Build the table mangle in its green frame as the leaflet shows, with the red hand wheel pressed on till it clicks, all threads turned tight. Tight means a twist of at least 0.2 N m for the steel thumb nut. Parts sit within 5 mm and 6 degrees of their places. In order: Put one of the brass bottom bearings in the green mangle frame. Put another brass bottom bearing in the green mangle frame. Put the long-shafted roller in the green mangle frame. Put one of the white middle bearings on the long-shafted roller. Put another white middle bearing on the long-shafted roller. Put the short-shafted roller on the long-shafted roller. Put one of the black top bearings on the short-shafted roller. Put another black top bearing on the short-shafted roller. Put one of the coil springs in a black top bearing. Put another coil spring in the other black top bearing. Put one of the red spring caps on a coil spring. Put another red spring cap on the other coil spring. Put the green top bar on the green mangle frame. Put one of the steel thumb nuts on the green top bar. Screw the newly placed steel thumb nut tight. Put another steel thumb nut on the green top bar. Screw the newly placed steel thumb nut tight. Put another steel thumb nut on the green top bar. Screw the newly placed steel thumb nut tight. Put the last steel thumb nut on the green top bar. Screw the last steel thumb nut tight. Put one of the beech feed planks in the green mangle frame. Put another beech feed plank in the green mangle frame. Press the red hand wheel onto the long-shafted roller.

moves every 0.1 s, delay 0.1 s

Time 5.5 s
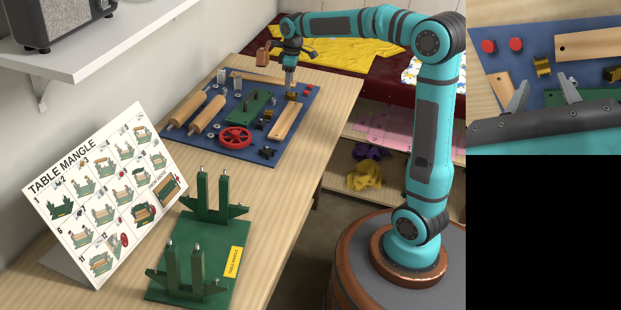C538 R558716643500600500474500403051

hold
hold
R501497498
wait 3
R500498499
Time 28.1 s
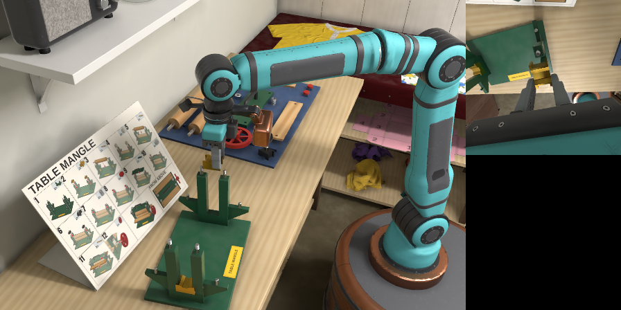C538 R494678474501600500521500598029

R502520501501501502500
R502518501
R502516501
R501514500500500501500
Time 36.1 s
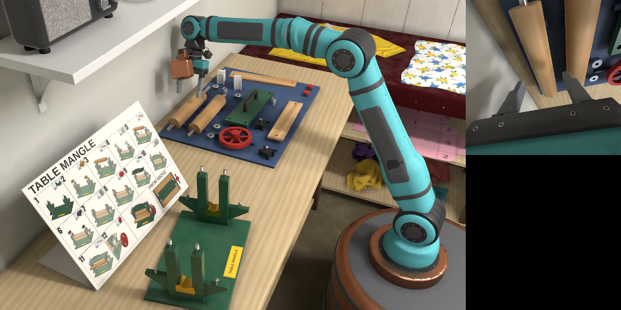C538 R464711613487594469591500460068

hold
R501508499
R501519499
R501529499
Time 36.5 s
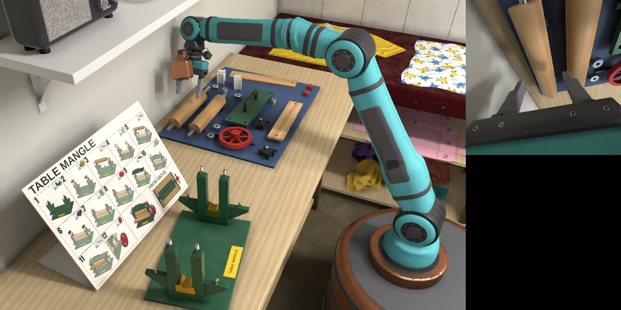C538 R464712613486594469591500460068

R501531499
R501526499
R501521499
R501511499
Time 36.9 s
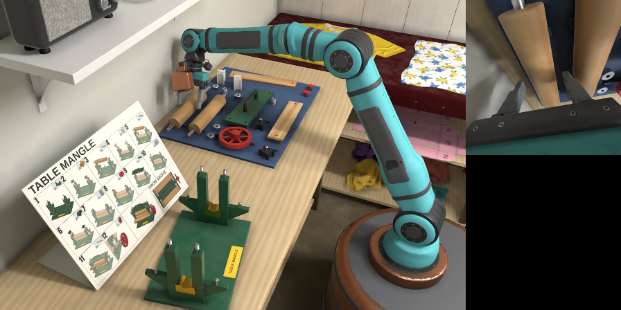C538 R464723613487594469591500460068

R501505499
hold
R500498499501500500467
hold
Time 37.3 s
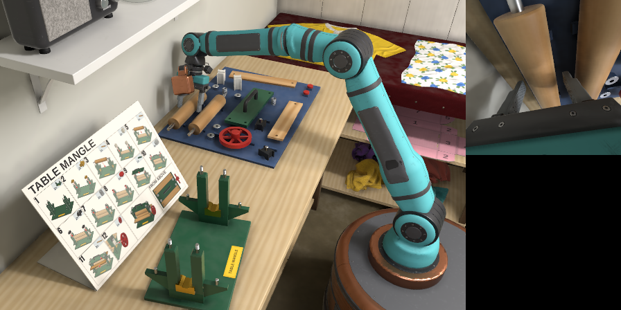C538 R464726613487594469591500460068

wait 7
R501497500
hold
hold
R501487499
R501476497
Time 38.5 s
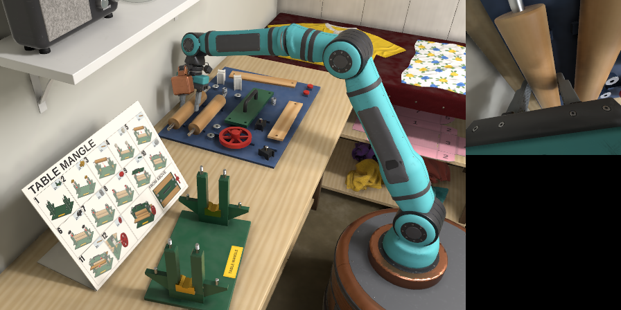C538 R464726613487594470591500460047

R502463489500500502500
R503457479500499503500
R505457463500499505500
R506460451501498505500
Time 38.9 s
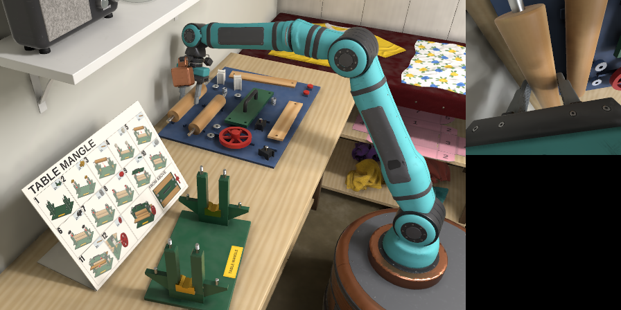C538 R465714609485594470592502460047

R507465441501498506500
R507467438501498506500
R508470437501498507500
R508472437501498508500
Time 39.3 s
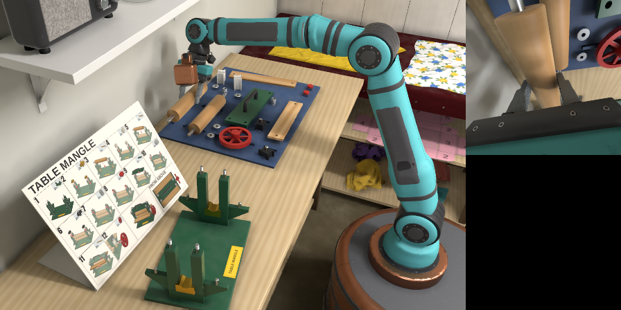C538 R467701586478593471592510462047

R508474436501497508500
R508475435502497508500
R508477435502497508500
R508477435502498509500
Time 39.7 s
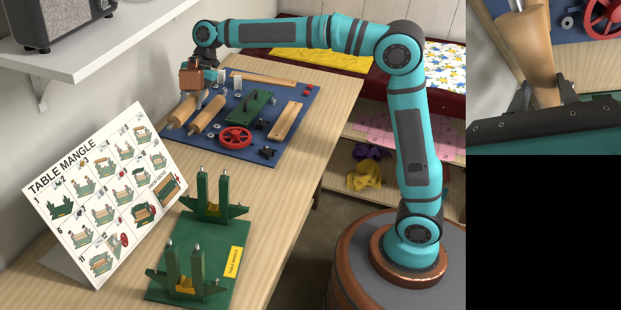C538 R469694566471592473592519465047

R508478435502498509500
R509479435502497509500
R509480434502497509500
R509480435502497509500
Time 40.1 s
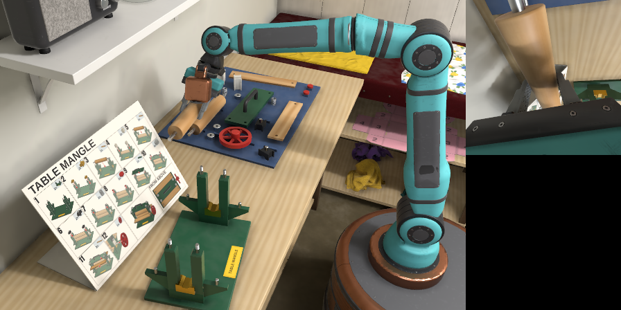C538 R472687540461589475590531469047

R508480435502497509500
R508481435502497509500
R508482434502497509500
R508482434502498509500
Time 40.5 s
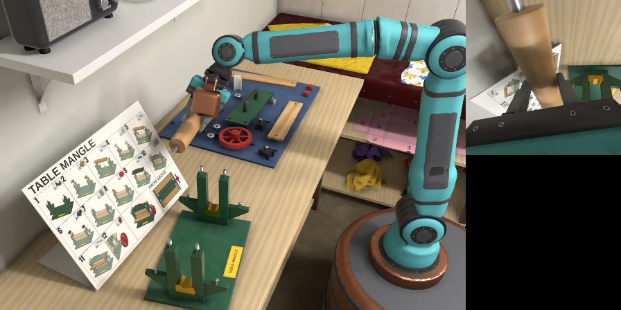C538 R475682519454585476588540473047

R509483434502498509500
R509484434502498509500
R509484434503497508500
R508485434503497508500
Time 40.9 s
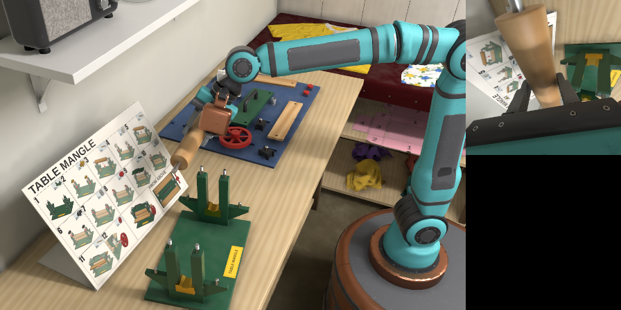C538 R478677495445581478583550476047

R508486433502498507500
R509487433502498507500
R510488433502498507500
R509490434502498507500
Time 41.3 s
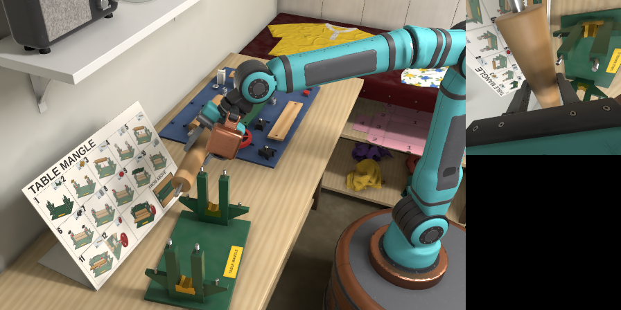C538 R480673472439577480579557480047

R508494438501498506500
R508499445501499505500
R506506461501499504500
R505513476
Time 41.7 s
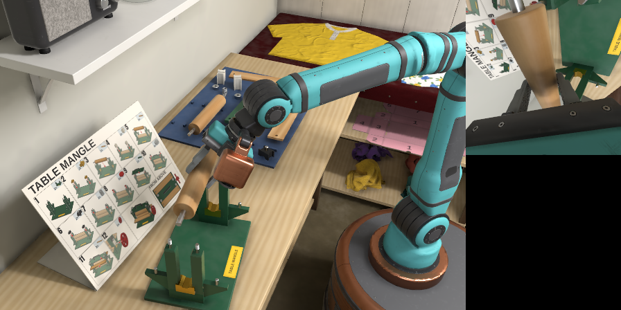C538 R483672450435573480576563483047

R502518490
R502520497
R501513500
R502505501
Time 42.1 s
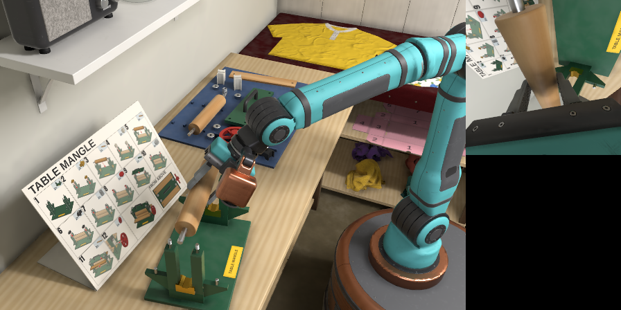C538 R483680446434572480575564484047

hold
hold
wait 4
R502497502
hold
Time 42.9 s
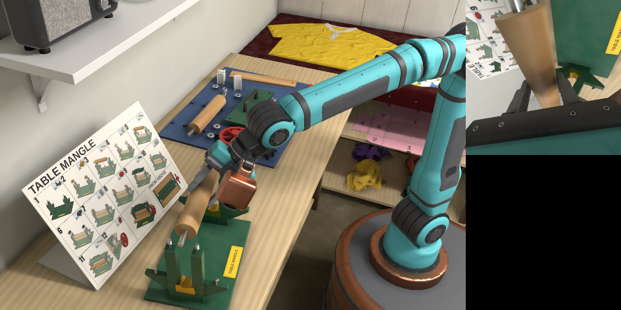C538 R484680446434572480575564484047

hold
hold
hold
R502506500
R502515500
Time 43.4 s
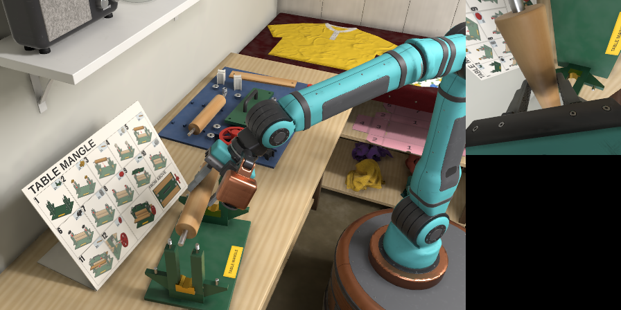C538 R484680446434572480575564484047

R502526500500501501500
R501530501
R502534501
R502535501500500500500
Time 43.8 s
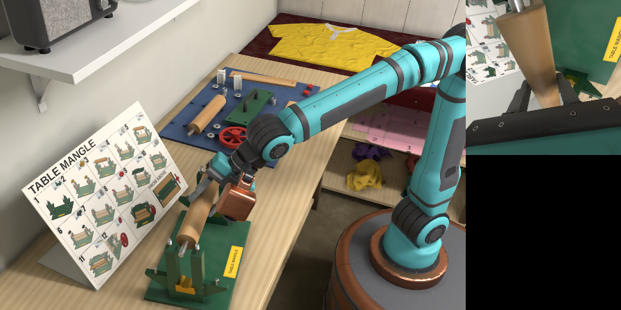C538 R484690446433572481574565483047

R502537501
R502536501
R501532500
R502527500
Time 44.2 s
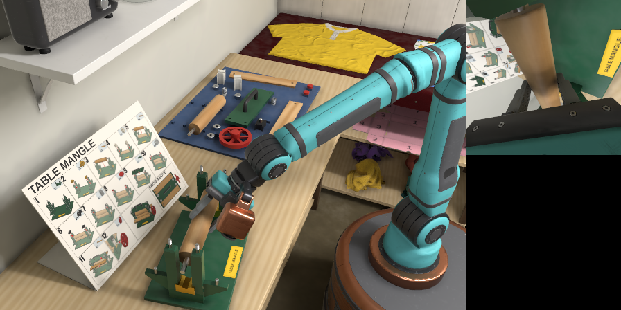C538 R484704446434572481575564483047

R502519500
R502514501
R502509501
R501509501
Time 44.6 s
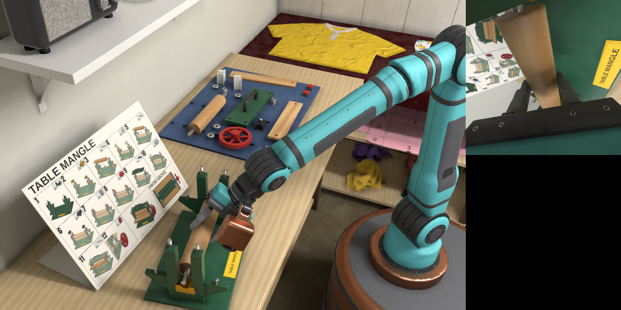C538 R484712446434572481575564483047

R502509501
R501508500
R501505500
hold
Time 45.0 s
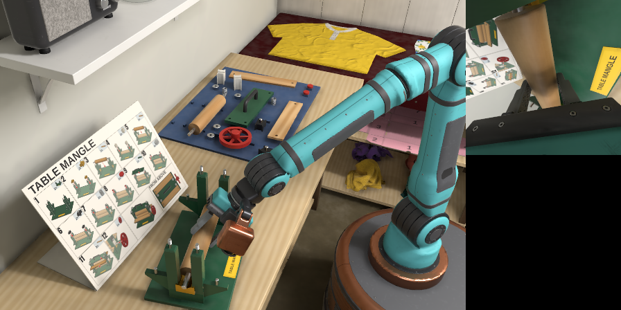C538 R484716446434572481575564483047

R502498501
hold
hold
R501498500500500500514
hold
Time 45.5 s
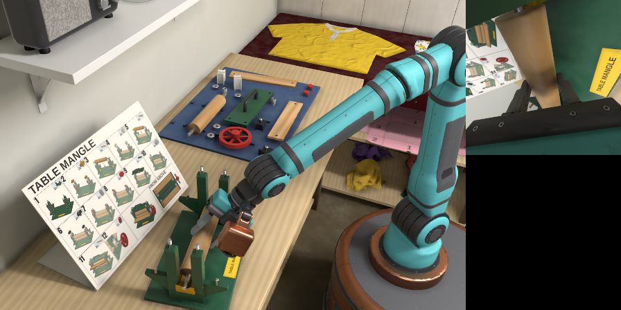C538 R484716446434572481575564483052

hold
hold
R502498500
R507491499
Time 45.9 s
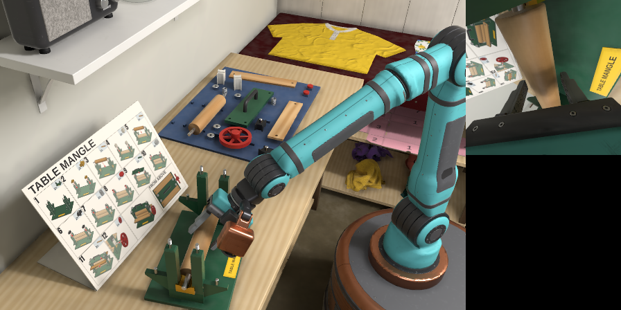C538 R484716446434572481575564483061

R514482498
R521472497499501500500
R523464500498502499500
R522457512495506497500
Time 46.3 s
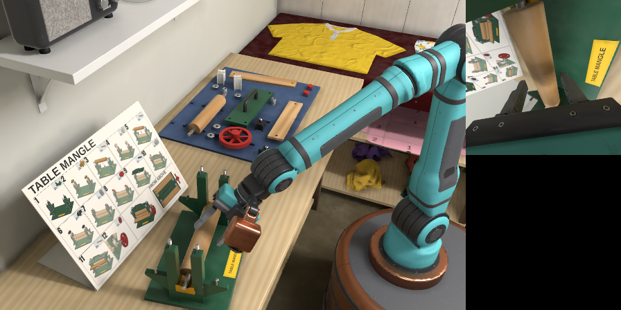C538 R489710445434572481575564482061

R520453527493510494500
R517454545490513492500
R515458557488516491500
R513464566487518491500
